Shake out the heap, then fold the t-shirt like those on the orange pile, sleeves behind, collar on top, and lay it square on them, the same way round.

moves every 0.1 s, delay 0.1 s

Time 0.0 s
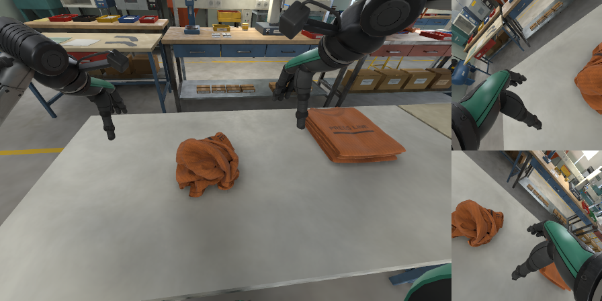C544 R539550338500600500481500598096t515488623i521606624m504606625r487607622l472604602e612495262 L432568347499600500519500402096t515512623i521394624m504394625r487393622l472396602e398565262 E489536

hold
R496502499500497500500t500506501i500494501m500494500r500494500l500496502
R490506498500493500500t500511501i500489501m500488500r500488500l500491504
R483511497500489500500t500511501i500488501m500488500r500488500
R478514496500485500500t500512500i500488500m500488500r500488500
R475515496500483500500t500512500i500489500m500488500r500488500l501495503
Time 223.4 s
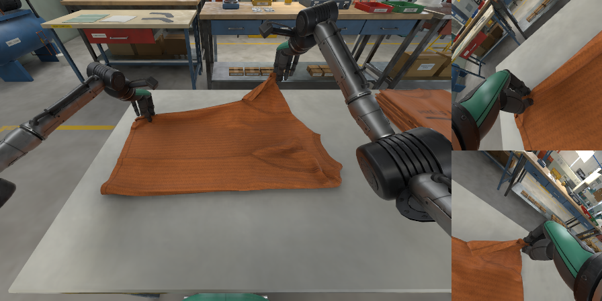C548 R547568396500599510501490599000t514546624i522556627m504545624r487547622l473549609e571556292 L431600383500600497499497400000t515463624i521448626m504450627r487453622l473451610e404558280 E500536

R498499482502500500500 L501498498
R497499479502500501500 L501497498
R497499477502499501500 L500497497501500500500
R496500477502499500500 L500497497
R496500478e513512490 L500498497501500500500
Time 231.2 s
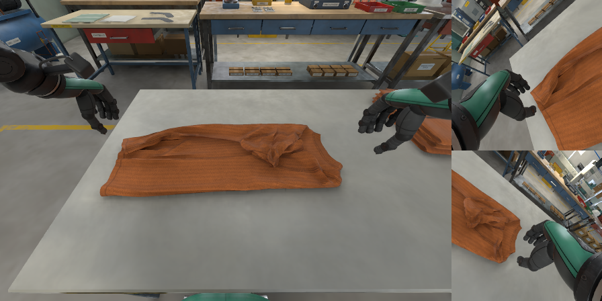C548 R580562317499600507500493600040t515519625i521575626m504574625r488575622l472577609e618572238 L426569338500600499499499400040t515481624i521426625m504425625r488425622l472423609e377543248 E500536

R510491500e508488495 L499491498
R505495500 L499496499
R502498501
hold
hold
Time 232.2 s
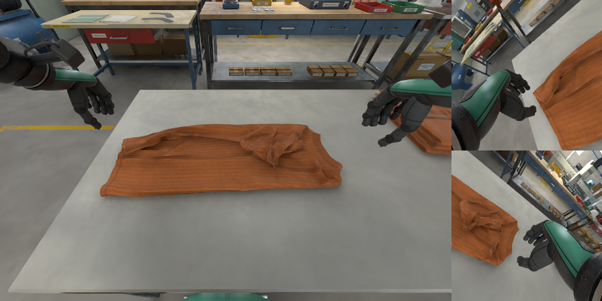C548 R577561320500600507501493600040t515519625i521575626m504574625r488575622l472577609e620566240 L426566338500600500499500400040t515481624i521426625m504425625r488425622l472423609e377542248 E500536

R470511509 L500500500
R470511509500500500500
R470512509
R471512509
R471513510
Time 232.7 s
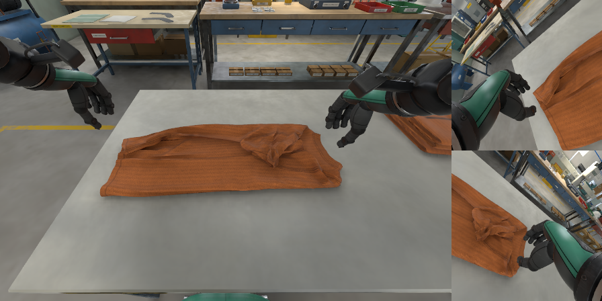C548 R561568324501600506500494600040t515519625i521575626m504574625r488575622l472577609e615567252 L426566338500600500499500400040t515481624i521426625m504425625r488425622l472423609e377542248 E500536

R472514510
R472515510499500500500
R474517510
R475519510
R477521510
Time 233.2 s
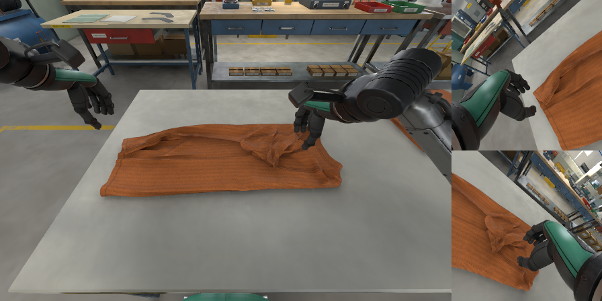C548 R547576330501600505500495600040t515519625i521575626m504574625r488575622l472577609e606573261 L426566338500600500499500400040t515481624i521426625m504425625r488425622l472423609e377542248 E500536

R478521510
R480523510
R482525509
R488528506
R494530503500500501500
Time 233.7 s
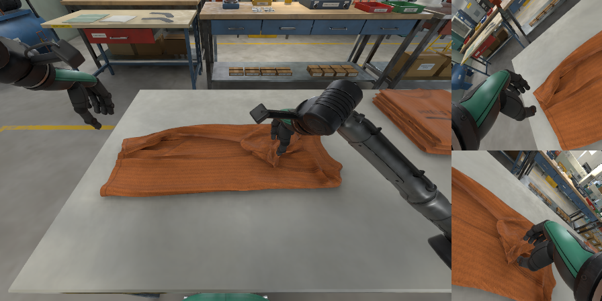C548 R536589335501600505500495600040t515519625i521575626m504574625r488575622l472577609e599579263 L426566338500600500499500400040t515481624i521426625m504425625r488425622l472423609e377542248 E500536

R499526500
R500518500
R500510500
hold
hold
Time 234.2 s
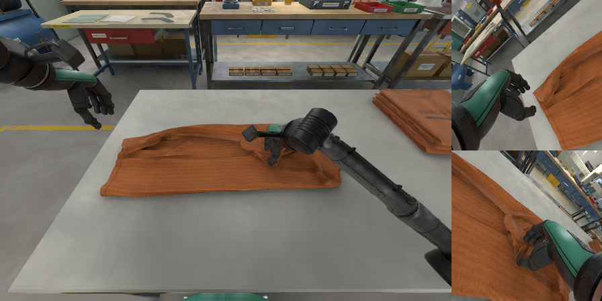C548 R535599336500600505500495600040t515519625i521575626m504574625r488575622l472577609e599581260 L426566338500600500499500400040t515481624i521426625m504425625r488425622l472423609e377542248 E500536

hold
hold
R505499498
R510499496
R515500495
R518500494
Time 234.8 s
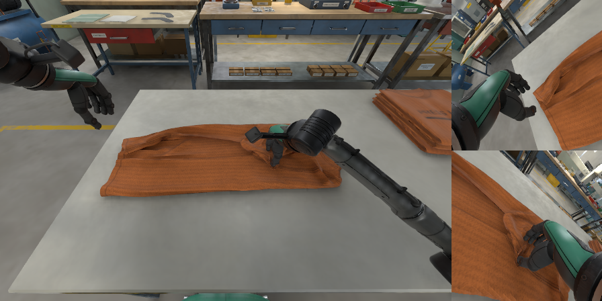C548 R538599335500600505500495600040t515519625i521575626m504574625r488575622l472577609e603580257 L426566338500600500499500400040t515481624i521426625m504425625r488425622l472423609e377542248 E500536

R520499493
R520498493
R518496494
R517493494
R514487496
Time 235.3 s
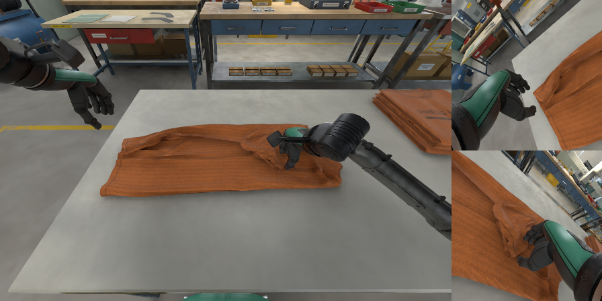C548 R548598331500600505500495600040t515519625i521575626m504574625r488575621l472577609e611576250 L426566338500600500499500400040t515481624i521426625m504425625r488425622l472423609e377542248 E500536

R511484497
R509482498
R509481498
R510482498
R511483497
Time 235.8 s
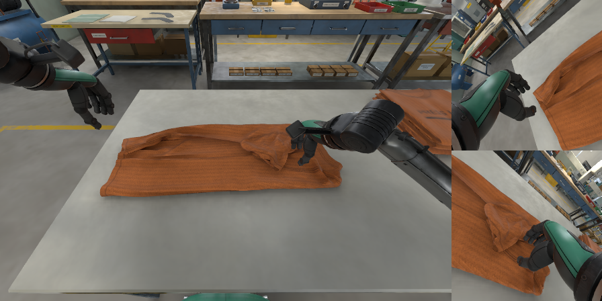C548 R553589330500600505500495600040t515519625i521575626m504574625r488575621l472577609e614571249 L426566338500600500499500400040t515481624i521426625m504425625r488425622l472423609e377542248 E500536

R512483497
R513483497e510487496
R513484497
R513484497
R513484497
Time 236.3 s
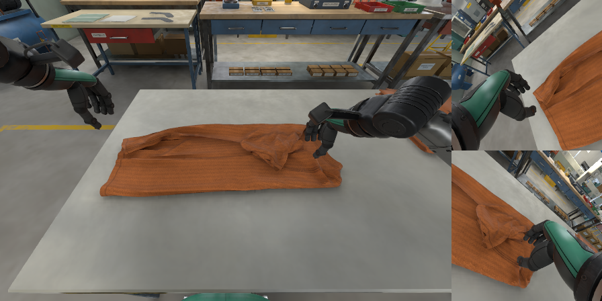C548 R560580328500600505500495600040t515519625i521575626m504574625r488575621l472577609e619565247 L426566338500600500499500400040t515481624i521426625m504425625r488425622l472423609e377542248 E500536

R513484497
R513484497
R513485497
R513485497
R513484497
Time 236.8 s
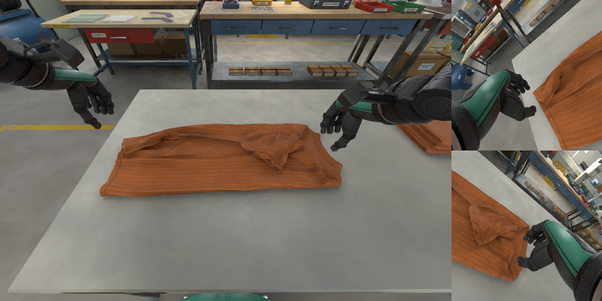C548 R567572327500600505500495600040t515519625i521575626m504574625r488575621l472577609e622560244 L426566338500600500499500400040t515481624i521426625m504425625r488425622l472423609e377542248 E500536

R513484497
R513485497
R513485497
R513485497
R510487497
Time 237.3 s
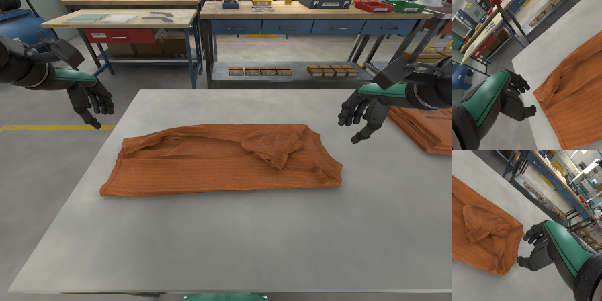C548 R574564325500600505501495600040t515519625i521575626m504574625r488575621l472577609e625555241 L426566338500600500499500400040t515481624i521426625m504425625r488425622l472423609e377542248 E500536

R507491498
R504495499
hold
hold
hold
B500500503
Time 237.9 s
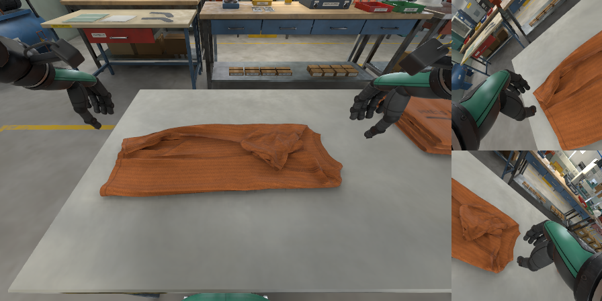C548 R576560324500600505500495600040t515519625i521575626m504574625r488575621l472577609e625554240 L426566338500600500499500400040t515481624i521426625m504425625r488425622l472423609e377542248 E500536

B499500512
B497501525
B495502538
B494502549
B493502559
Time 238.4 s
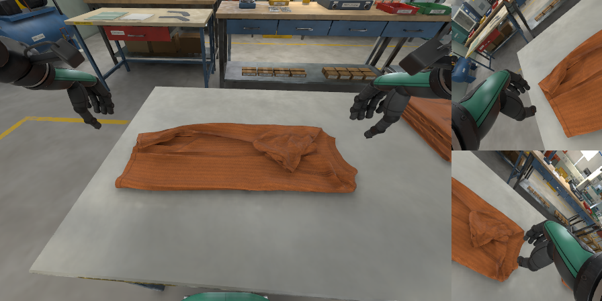C548 R576560324500600505501495600040t515519625i521575626m504574625r488575621l472577609e625554240 L426566338500600500499500400040t515481624i521426625m504425625r488425622l472423609e377542248 E500536

B492502568
B492502574
B491502577
B491503578
B491503576
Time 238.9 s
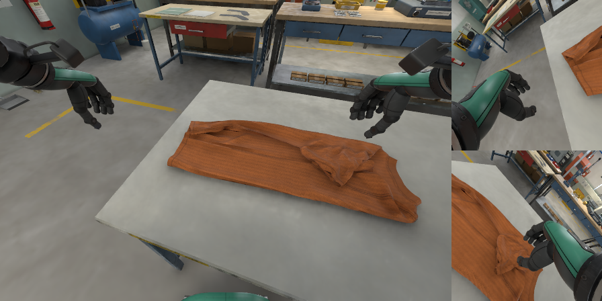C548 R576561324500600505501495600040t515519625i521575626m504574625r488575621l472577609e625554240 L426566338500600500499500400040t515481624i521426625m504425625r488425622l472423609e377542248 E500536

B492502572
B492502565
B493502556
B495502546
B496501534
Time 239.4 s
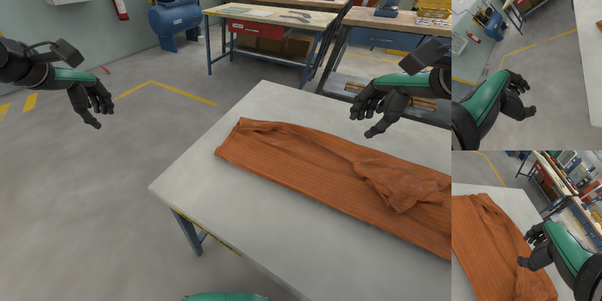C548 R576560325500600505501495600040t515519625i521575626m504574625r488575621l472577609e625554240 L426566338500600500499500400040t515481624i521426625m504425625r488425622l472423609e377542248 E500536

B498501521
hold
hold
hold
hold
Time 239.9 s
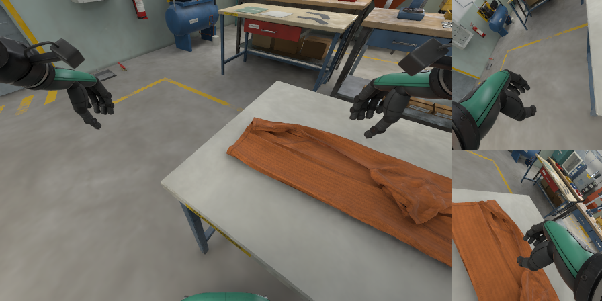C548 R576561324500600505501495600040t515519625i521575626m504574625r488575621l472577609e625554240 L426566338500600500499500400040t515481624i521426625m504425625r488425622l472423609e377542247 E500536

hold
R495500506500498500500t500497500i500503500m500504500r500504500l500504500 L511500501500499500500t500504500i500496500m500496500r500495500l500496500
R490502514499496500500t500495500i500505500m500505500r500505500l500505500 L523500502500498499500t500505500i500495500m500495500l500495500
R485503522499494500500 L534500503500497499500
R481504526499493501500 L540500504500496499500
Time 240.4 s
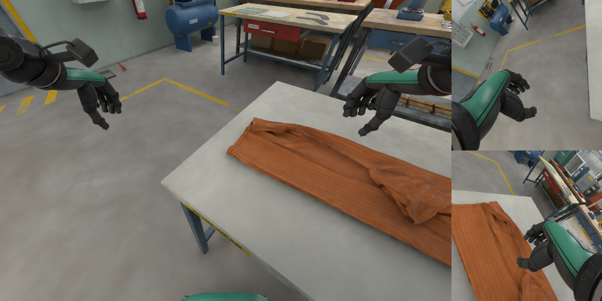C548 R573561330500600504495496600048t515515625i521579626m504579625r487579621l472581609e622556247 L434566338501600500502500400049t515485624i521421625m504421625r488421622l472419609e380545254 E500536

R479504527499492501500r500501500 L543501504500496499500
R479504526499491501500 L544501504499496499500
R480504526500491500500 L544501503499496499500
R480504527500492501500 L544502503500496499500
R480505527499492501500 L543503504500496498500e528504529
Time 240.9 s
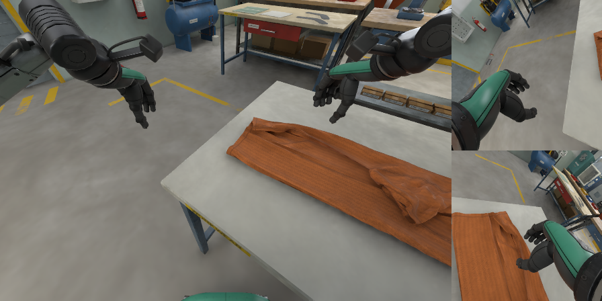C548 R562564344498600501480498598050t515514625i521580626m504579625r487580621l472582609e612561263 L457567340503600499510499400050t515486624i521421625m504420625r488420622l472418609e393551272 E500536

R479506527499491501500 L543503504500495498500
R479506527499490501500 L543503504500495499500
R479506527499490501500 L543504503500495499500
R479507527499489501500 L543504503500495498500
R478509527499488501500 L543506503500494498500
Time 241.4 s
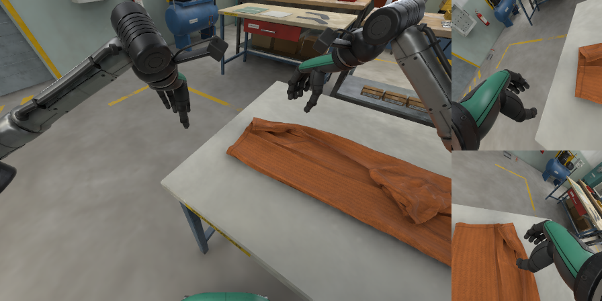C548 R551567358497600497462502593050t515514625i521580626m504579625r487580621l472582609e600561276 L480569342505600499519498402050t515486624i521421625m504420625r488420622l472418609e410553285 E500536

R477510526499486501500 L542507504499493498500
R477512525499485501500 L541508504499492498500e536500515
R477515523499485501500 L536511505500493497500e531500511
R477518520499485501500 L530514505500493497500
R476524518498485501500 L525521504500494498500
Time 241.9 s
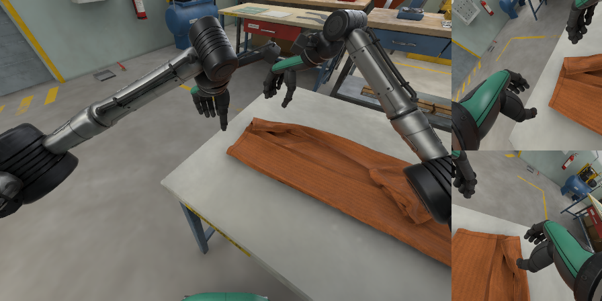C548 R538575371497600493439504579050t515514625i521580626m504579625r487580621l472582609e586559286 L500574345510600499532496405050t515486624i521421625m504420625r488420622l472418609e428554292 E500536

R476529517498486501500 L523527504500495499500
R479534514499487502500 L519534504500496499500
R484536511499488501500 L515537503500497498500
R491530507499490501500 L508533501500497499500
R496521503500493501500 L503524501
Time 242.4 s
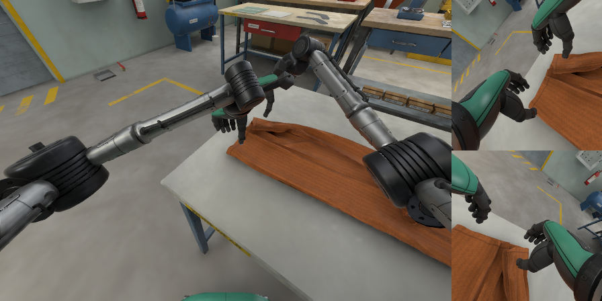C548 R529591378498599488422506562050t515514625i521580626m504579625r487580621l472582609e572557291 L509591347511599499538494408050t515486624i521421625m504420625r488420622l472418609e436561291 E500536

R499511500 L501512500
R500504500500499500500 L501504499
hold
hold
hold
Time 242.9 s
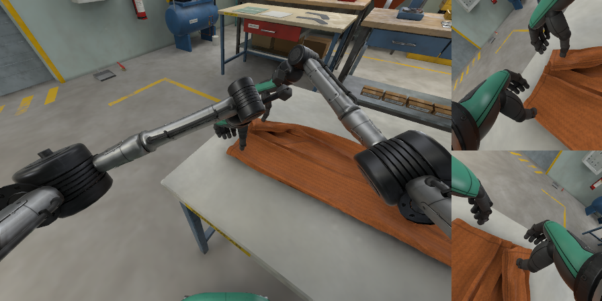C548 R529594378498599488420506560050t515514625i521580626m504579625r487580621l472582609e571557291 L509595347511599499539495408050t515486624i521421625m504420625r488420622l472418609e437563291 E500536

hold
R500505501 L500504501500499499500
R500510502 L500509502e498501499
R499513503501500500500 L500512502
R499512504 L500511502
R500508502
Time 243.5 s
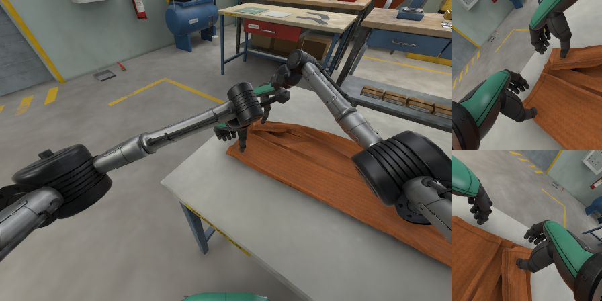C548 R529599379498599489420505560050t515514625i521580626m504579625r487580621l472582609e569558292 L509599348512599499540494408050t515486624i521421625m504420625r488420622l472418609e436564290 E500536

L500502500
hold
hold
R500500500 L500500500
R500502500 L500503500
R500505500 L500505500
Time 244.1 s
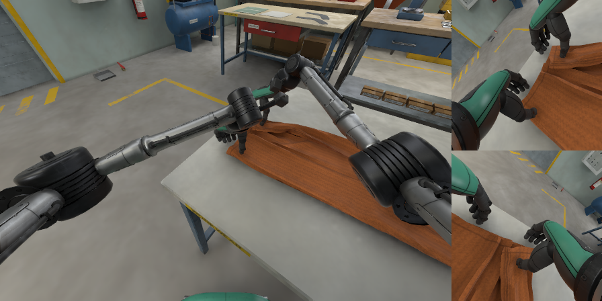C548 R529600380498599489420505560050t515514625i521580626m504579625r487580621l472582609e569558292 L509600348512599499540494408050t515486624i521421625m504420625r488420622l472418609e436564290 E500536

R500507499 L500506499
R500506499t499501499 L501506500
L501505500
R500501500 L501504500m500500501
R500502500
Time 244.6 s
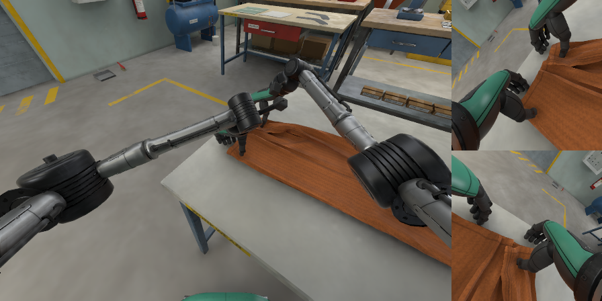C548 R529602380498599489420505560050t515515624i521580626m504579625r487580621l472582609e568559291 L510603348512599500540495408050t515486624i521421625m504421624r488420622l472418609e437565290 E500536

L500503499500500500500
R500503500t500500501
hold
Rt500500501
Rm500501501
Lt500499500
